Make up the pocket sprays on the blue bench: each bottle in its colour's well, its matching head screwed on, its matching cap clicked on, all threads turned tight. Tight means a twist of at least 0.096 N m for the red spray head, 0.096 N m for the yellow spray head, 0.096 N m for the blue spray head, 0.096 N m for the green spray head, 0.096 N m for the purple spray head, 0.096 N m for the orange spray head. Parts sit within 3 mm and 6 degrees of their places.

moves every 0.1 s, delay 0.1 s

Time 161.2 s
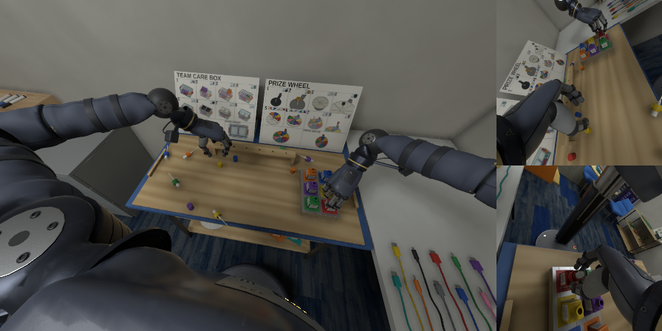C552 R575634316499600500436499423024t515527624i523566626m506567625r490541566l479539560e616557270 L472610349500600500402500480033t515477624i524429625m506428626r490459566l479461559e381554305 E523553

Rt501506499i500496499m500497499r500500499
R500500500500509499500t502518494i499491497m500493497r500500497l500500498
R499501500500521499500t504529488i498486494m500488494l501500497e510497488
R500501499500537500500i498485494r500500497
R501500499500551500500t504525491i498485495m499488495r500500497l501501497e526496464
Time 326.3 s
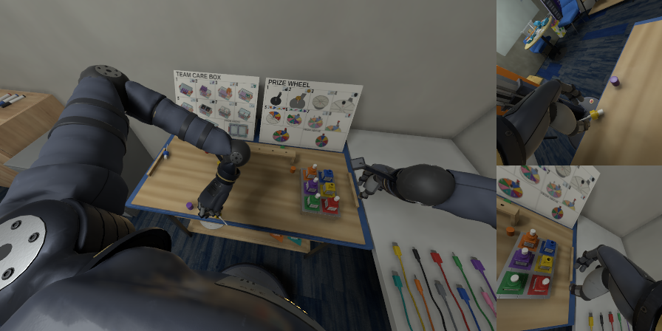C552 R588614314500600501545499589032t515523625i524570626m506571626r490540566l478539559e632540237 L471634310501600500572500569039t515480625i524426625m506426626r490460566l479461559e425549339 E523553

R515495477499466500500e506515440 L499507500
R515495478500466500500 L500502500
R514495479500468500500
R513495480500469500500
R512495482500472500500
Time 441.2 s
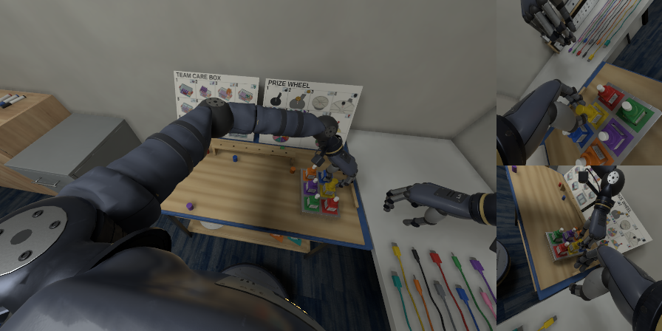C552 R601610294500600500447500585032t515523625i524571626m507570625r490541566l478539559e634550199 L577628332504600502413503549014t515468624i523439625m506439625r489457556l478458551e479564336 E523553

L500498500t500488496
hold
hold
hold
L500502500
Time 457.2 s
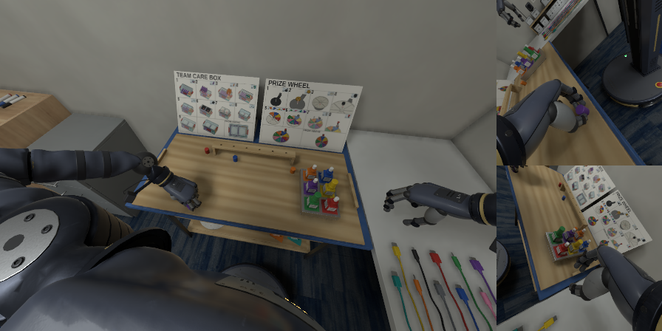C552 R601610294500600500447500585032t515523625i524571626m507570625r490541566l478539559e634550199 L444650318499600500406499533015t515468624i524438625m506438624r490460564l479461558e373556289 E523553

Lt501487496i499509497
L500498500t501486496m500507497r500500497l500500498
L500489500i498509497r500500497l500500498
L502478501t501485495l500500498e495497489
L512474502t502484495r499499498l500499498e498497497
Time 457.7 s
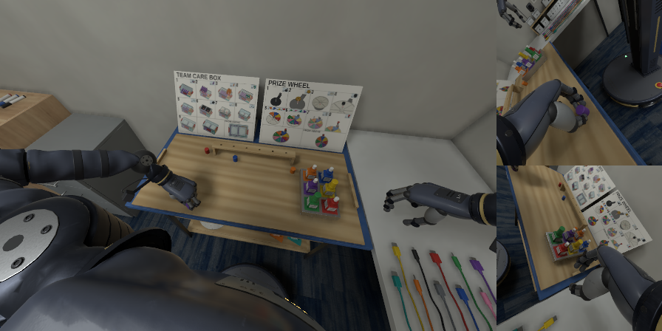C552 R601610294500600500447500585032t515523625i524571626m507570625r490541566l478539559e634550199 L444647318499600500406499533014t515468624i524439625m507438624r491460559l479460554e372555288 E523553

L524476503i498509497r499499498l500499498
L540482506t502483495m499507497
L551487508i498510497m499508497r500499499
L556490508499500500500l500499499
L555490507t502482494i499511496r500498499
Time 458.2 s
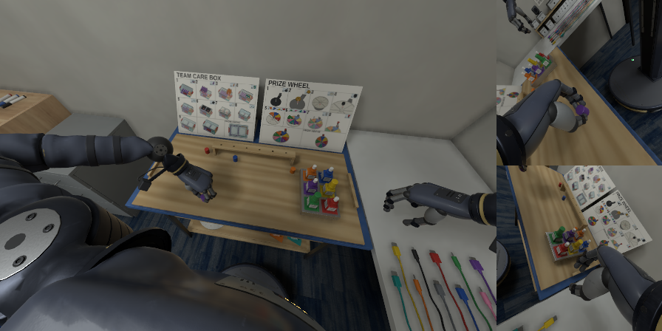C552 R601610294500600500447500585032t515523625i524571626m507570625r490541566l478539559e634550199 L462637321499600500406499533014t515468624i523439625m506439624r490459557l478459552e376555297 E523553

L555490507500499499500
L555490507t502483494m500507497
L555490508499500499500t502484495i498509497e542498543
L556490508m500506498e547495541
L556490508500500499500e549495536
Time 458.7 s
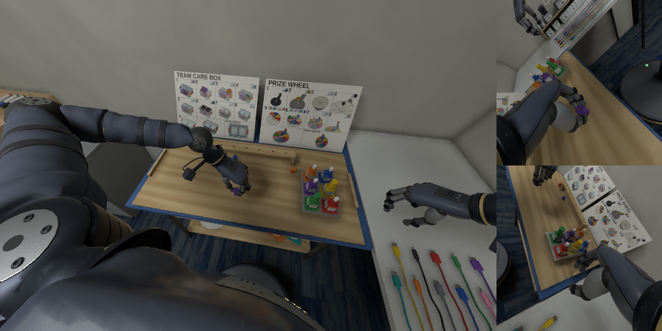C552 R601610294500600500447500585032t515523625i524571626m507570625r490541566l478539559e634550199 L492631325499600498406500533014t515468624i524440625m506439624r490457556l478458551e395556322 E523553

L555490508t501485495
L555489508500500499500i498509497
L555490507t501486495
L555490507t502486496e550497518
L555490508500500499500m500506498e550497514
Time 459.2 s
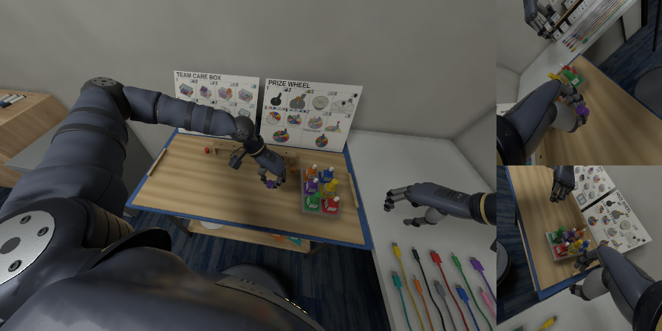C552 R601609294500600500447500585032t515523625i524571626m507570625r490541566l478539559e634550199 L521626329500600497406501533014t515468624i524440625m506438625r490457556l478458551e422554338 E523553

L555490508e551497511
L555491507499500499500e552499507
L554490508e549502503
Re501502500 L550491507e546503500
L541495506
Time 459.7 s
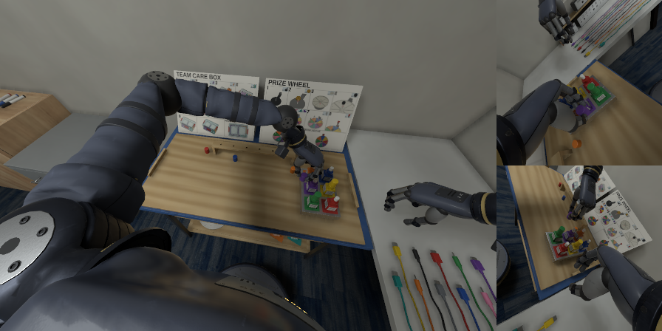C552 R601609294500600500447500585032t515523625i524571626m507570625r490541566l478539559e634550199 L551620333501600496406502533014t515468624i524440625m506439625r490457556l478458551e449553343 E523553

L530499504
L515505502t502487496i498508497m500505498
L505507501
L500506501
L499503501
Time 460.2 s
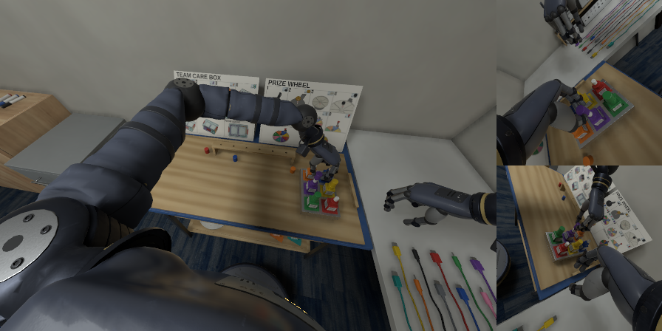C552 R601609294500600500447500585032t515523625i524571626m507570625r490541566l478539559e634551199 L562622335501600496406502533014t515468624i523439625m506439625r490457556l478458551e462556342 E523553

L499501500t501486496
hold
hold
hold
L499503499501500499500
L499506498502500498500
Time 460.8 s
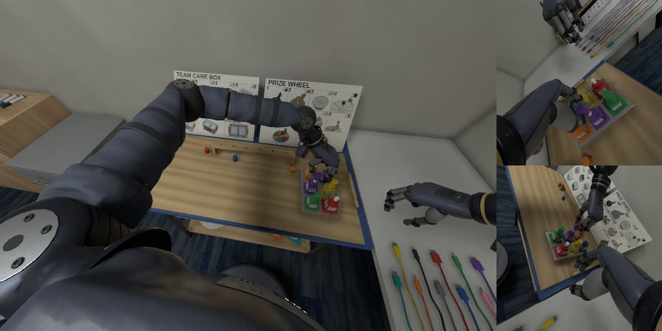C552 R601609294500600500447500585032t515523625i524571626m507570625r490541566l478539559e634551199 L561622335501600496406502533014t515468624i523439625m506439625r490457556l478458551e462556342 E523553

L499510498502500498500
L500512500
L500511500500503500500
L501507500500506500500
L500505500500508500500
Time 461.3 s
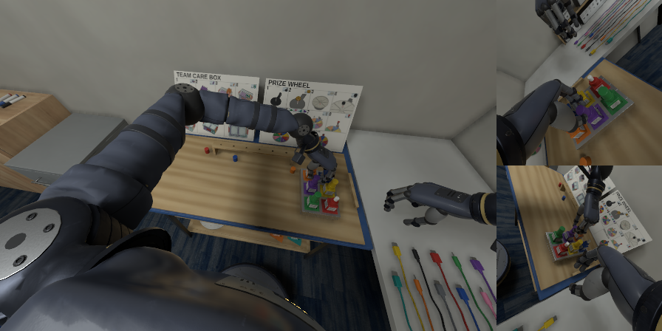C552 R601609294500600500447500585032t515523625i524571626m507570625r490541566l478539559e634551199 L561627334503600499406503535014t515468624i523439625m506439625r490457556l478458551e462560342 E523553

L500507500500508500500
L500507500500507500500e504507498
L499509500500506500500e504506498
L499510499500504501500t501485495i499509497m500505498
L499510500500502501500t501484495
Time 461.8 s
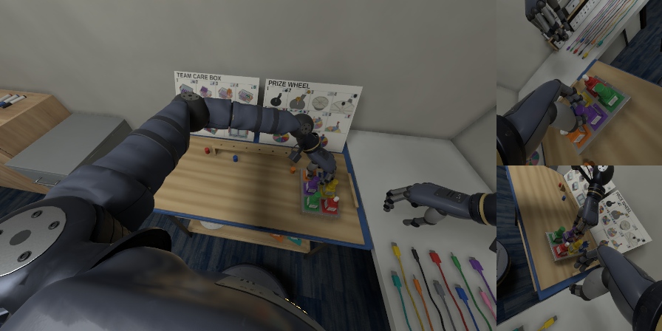C552 R601610294500600500447500585032t515523625i524571626m507570625r490541566l478539559e635551199 L562630335504600498412504547014t515468624i523440625m506439625r490457556l478458551e464564341 E523553

Lt501483494i499510497m500506498
L499508500t501481494i498511497
L499504500m500507498
L499499500500501501500t502480493i498511496
L499496500t502481494
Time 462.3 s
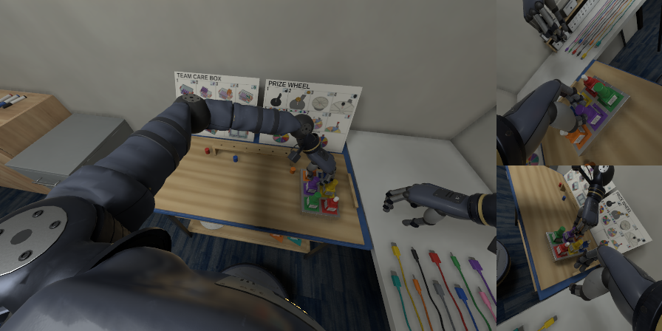C552 R601610294500600500447500585032t515523625i524571626m507570625r490541566l478539559e635551199 L562630335503600499412504548014t515468624i524440625m506439625r490457556l478458551e465564341 E523553

L500495500t501483494i498510496m499506497
L500494500t501484495i498509497m499506498
L499495500t501485495m500505498
Li498508497
Lt502486496
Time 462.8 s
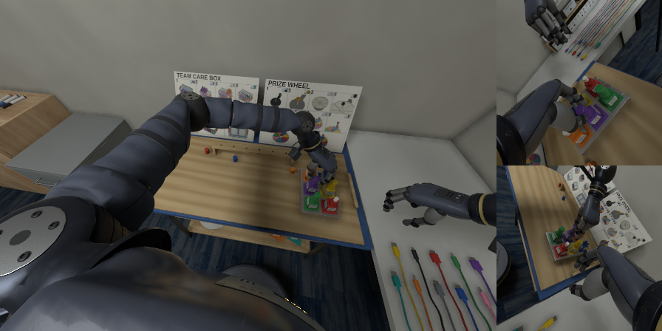C552 R601610294500600500447500585032t515523625i524571626m507570625r490541566l478539559e634551199 L561628334503600499413503549014t515468624i524440625m506439625r490457556l478458551e464563341 E523553

Lm500504498
hold
hold
L499503500
L500506501t502484495i499510497m499505498
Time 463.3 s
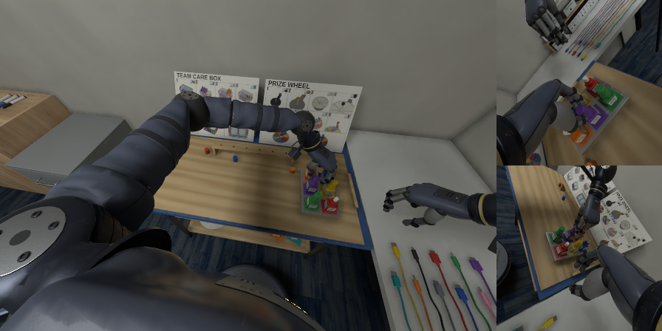C552 R601610294500600500447500585032t515523625i524571626m507570625r490541566l478539559e634551199 L561628334503600499413503549014t515468624i523440625m506438625r490457556l478458551e464563341 E523553

L500506500
L500503500t501488497i499507498m500504499
L500501500t500496499i499502499m501501499
Lt500501500i499499500m501499500
L500501500500501500500t500502500i499498500m500498500
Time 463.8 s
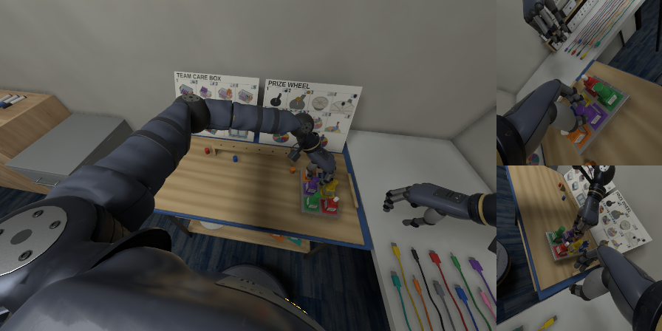C552 R601610294500600500447500585032t515523625i524571626m507570625r490541566l478539559e634551199 L561630335503600498413503549015t515469624i524439625m506438625r490457556l478458551e464565341 E523553

L500499500t500503500i500497500m500497500
L499489500500500500500t500504500i500497500m500496500
L496479502500498500500t500503500e492486503
L484479508500493500500i500498500m500499500r500501501l500501501e479481505
L471487514500487500500t500503500i500496500m500497500r500500503l501502503e465483505
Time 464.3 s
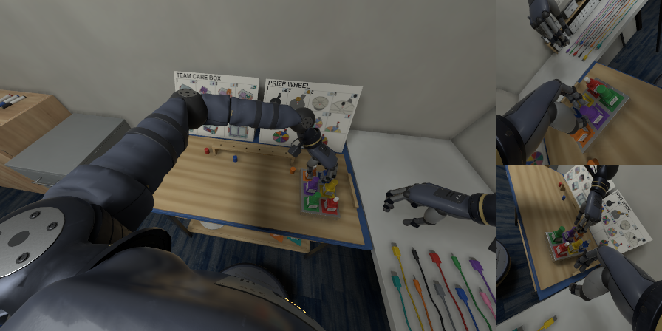C552 R601610294500600500447500585032t515523625i524571626m507570625r490541566l478539559e634550199 L560624335503600499412503548024t515473624i524435625m507433625r490457556l478458551e463562341 E523553

L458496521499482500500t500505500i500494500m500495500r500501503l501503504e454484504
Re499499499 L450503525499478500500r500502507l501501505
L447506526499477501500i500497500r500501505l500501503
L449504526500477501500r500501504
L448507525500477501500r500500502l500500502
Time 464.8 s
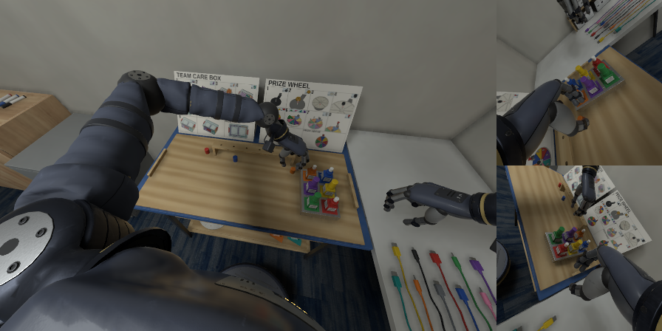C552 R601610294500600500447500585032t515523625i524571626m507570625r490541566l478539559e634550199 L536623347503600499401503513034t515478624i524429625m507428625r490460563l479461557e439552342 E523553

L448505526500477500500r500500502
L448505526500477501500r500500502
L448505526499477501500l500500501
L448505526500476501500
L447506526500476501500e465499481
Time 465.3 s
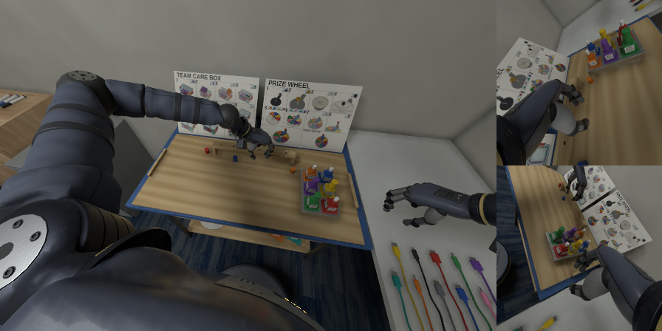C552 R601610294500600500447500585032t515523625i524571626m507570625r490541566l478539559e634550199 L509626361503600499405502470035t515478624i524428625m507428625r490460566l478461559e415549335 E523553

L448506526500477501500l501500501e469500481
L448506526499477501500e470503480
L448506526500477501500e473505480
L448505526500477501500e476505481
L448505526500477501500e479504482
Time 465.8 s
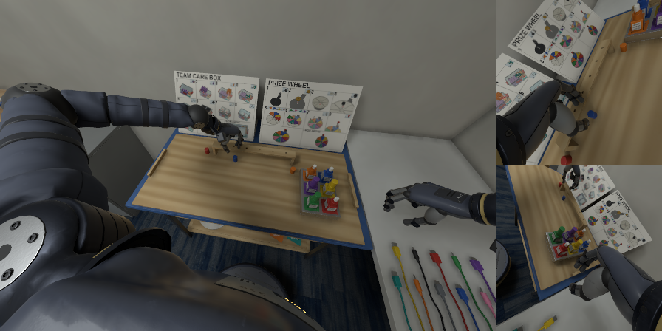C552 R601610294500600500447500585032t515523625i524571626m507570625r490541566l478539559e634550199 L481629375502600500426501433035t515478624i524428625m507428625r490460566l479461560e398550324 E523553

L448505526500477501500e484503485
L449506525500477501500e487503487
L452506524500478501500
L462508520500483501500
L473511514500488501500
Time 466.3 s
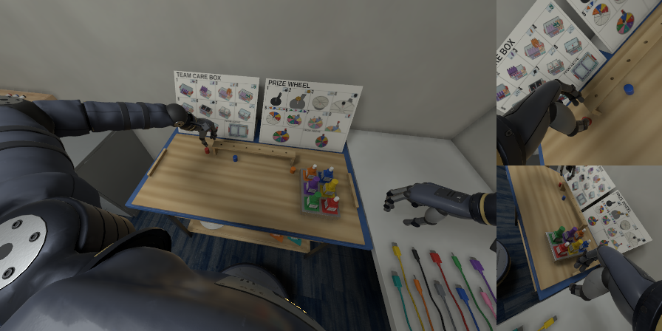C552 R601609294500600500447500585032t515523625i524571626m507570625r490541566l478539559e634550199 L454632388501600500459500409035t515478624i524428625m507428625r490460566l479461560e389552316 E523553

L486513507
L496511502500498500500
L501507500
hold
hold
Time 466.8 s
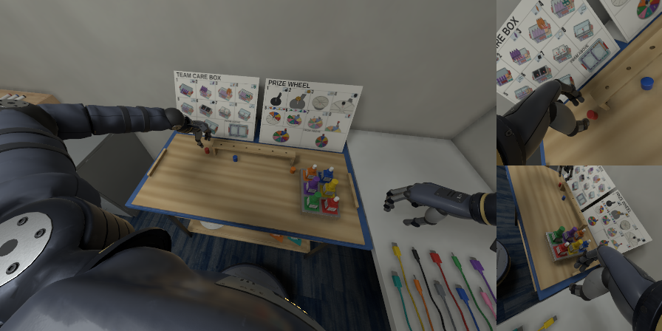C552 R601610294500600500447500585032t515523625i524571626m507570625r490541566l478539559e634550199 L449637391501600499467500406035t515478624i524428625m507428625r490460566l479461560e389554316 E523553

L500500499
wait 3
L499510499
L499519499501500501500
L500524499
L501523500
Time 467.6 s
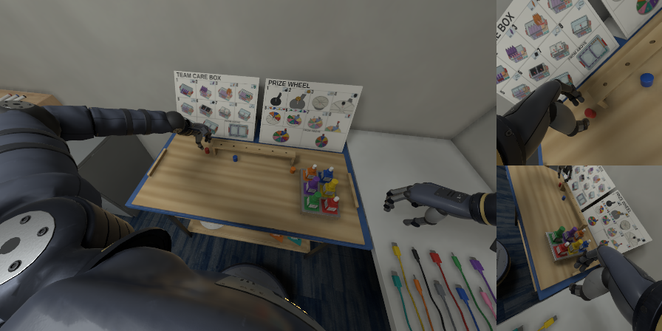C552 R601610294500600500447500585032t515523625i524571626m507570625r490541566l478539559e634550199 L449641390500600500467500406035t515478624i524428625m507428625r490460566l479461560e390555317 E523553

L500518500
L500511500t500496500i500504500m500504500
L500505500500499500500t500488500i500511500m500511500
Lt501495499i500503499m500502499r500500499l500500499
Lt500499500i500502500m500502500r499500500l500501500
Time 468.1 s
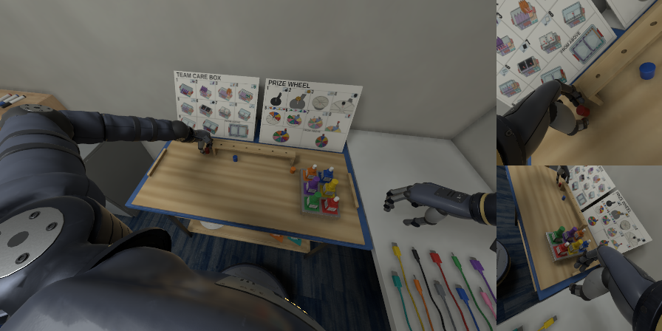C552 R601610294500600500447500585032t515523625i524571626m507570625r490541566l478539559e634550199 L449649390499600500467500406026t515474624i524433626m507433625r490460566l479461560e392558319 E523553

L500500500t500497500i500504500m500504500r499500500l500501500
Lt500498501i500503501m500503501r500500501l500500501
Lt500496500i500504500m500505500
L500500500500501500500t500496499i499502499m500502499r500500499l500499500
Lt501488496i499506498m499505498r500500497l500500498
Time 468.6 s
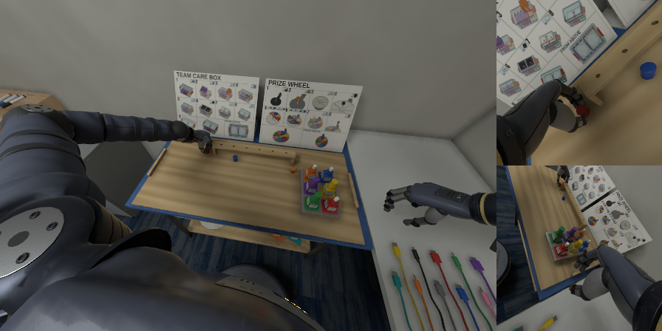C552 R601610294500600500447500585032t515523625i524571626m507570625r490541566l478539559e634550199 L449649390499600500467500406018t515470625i524437626m507437625r490460567l479461560e392558319 E523553

Lt502481493i498509496m499508496l501500497
Lt502481493i499510497r500500497l501500497
Lt502481494i498511497m500510496r500500497l501499497
Lr500500497
R502499499 L500498500i498511496r500500497l500500498
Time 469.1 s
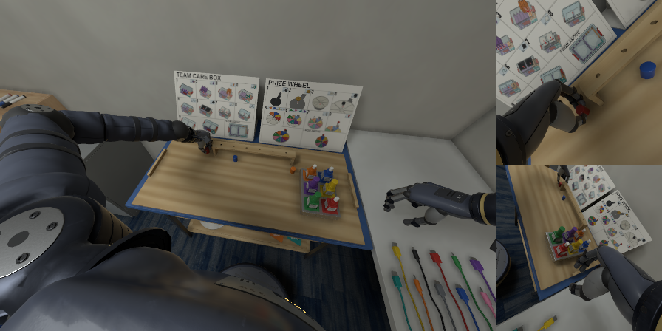C552 R601610294500600500447500585032t515523625i524571626m507570625r490541566l478539559e634550199 L449650390499600500466500406014t515467624i524438625m506438625r490460562l479461556e392558319 E523553

R509496493500502500500 L500488500m499509496r500500497l500500498e498492499
R518492486500504500500 L500476499t502483494i499510497m499508497l500500498
R528488478500506501500 L505464496t502484494i499508497m500507497r500499497l500499498
R535486473500508501500 L510457493l500499498
R534486474500508500500 L517453490t502485495
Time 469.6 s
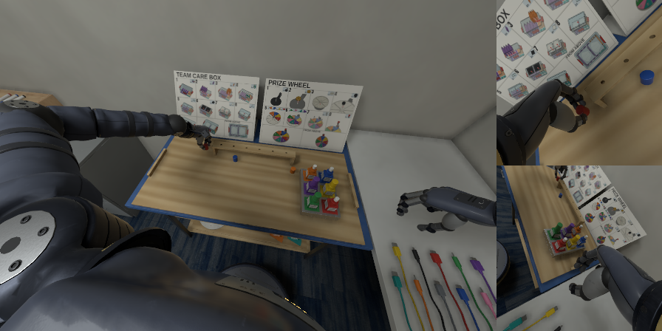C552 R608606289500600500452500588032t515523625i524571626m507570625r490541566l478539559e632552191 L449641390500600500467500406014t514468624i524439625m506439625r490460558l478460553e390554317 E523553

R528488479500506500500 L523455486t502484495i498509497r500499499l500499499
R520492486500504500500 L530464483500500500500t503481494i498510497m499509497l500499499
R513495491499503500500 L535474480r500498499
R506497496 L542486476500500501500e516492516
R502499499 L547494473t503482494e523493522
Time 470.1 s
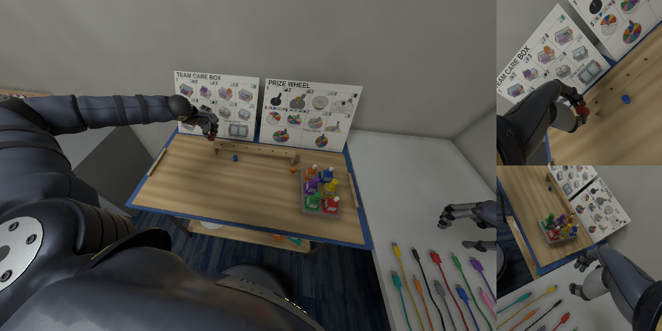C552 R621601279499600500461499592032t515523625i524571626m507570625r490541566l478539559e627556179 L463620382500600501467501406014t515467624i524439625m506439625r490458556l478458551e389551316 E523553

L550499471501500500500t502484495i498509497m500508496e527497524
L550501470t502485495m500507496r499499500e531499525
L550501470t502486495i498508497m500507497e537497527
Re499501499 L550500470m500506497
L550500470500500501500t502485495m500507497
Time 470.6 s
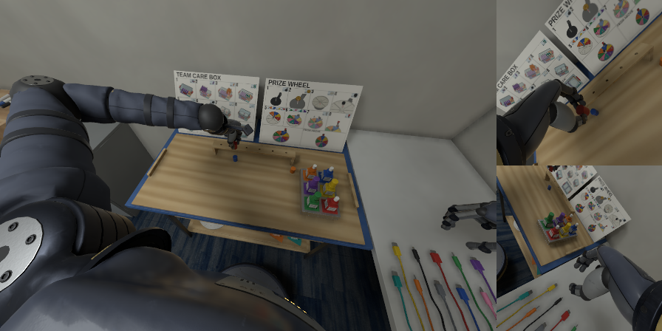C552 R622601279499600500462500592032t515523625i524571626m507570625r490541566l478539559e627556179 L488619367499600502467502406014t515468624i524439625m506439625r490457556l478458551e404548329 E523553

L549501470t503482494i498510497m499508497
L550500471501501500500t503481494e554500520
Re500499499 L550500471e556500517
L549499471501500500500e559501513
L549500470e559503509
